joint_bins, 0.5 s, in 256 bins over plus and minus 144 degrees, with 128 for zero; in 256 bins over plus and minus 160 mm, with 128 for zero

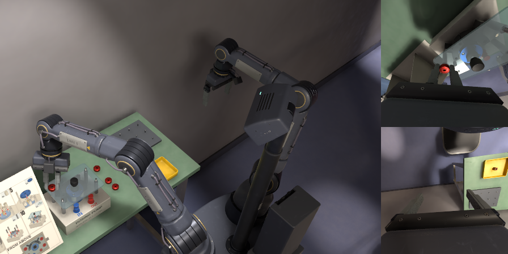R joints -27 6 -15 84 -18 95 11, 396 -243 256, 0 0 -100, 0 100 0, 110. L joints -4 31 -29 64 -20 89 119, 475 438 145, -23 20 -95, -68 -74 0, 24. Torso joints 433. Base. Camera -464 889 1479, 46 -54 -71, -67 -73 12

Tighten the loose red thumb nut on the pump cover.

128 128 128 128 128 128 128 255 130 115 136 145 119 109 82 0 128 128 128 128
